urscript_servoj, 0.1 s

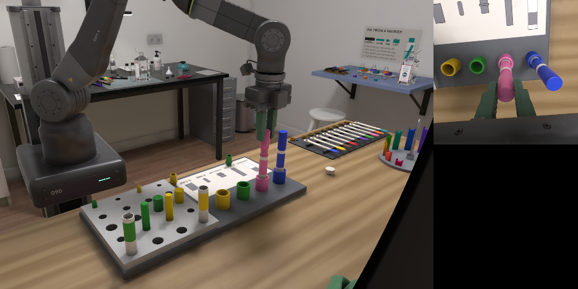R joints -46 42 69 0 69 43, 500 366 171, 0 0 -100, -6 100 0, 21. Torso joints 436. Camera 1061 -174 464, -75 53 -39, 57 82 1
servoj([-0.8064, 0.7283, 1.2091, 0.0034, 1.2039, 0.7482])
rq_move(206)
set_torso([0.436])

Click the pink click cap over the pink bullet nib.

servoj([-0.8062, 0.7381, 1.2233, 0.0035, 1.1785, 0.7479])
rq_move(230)
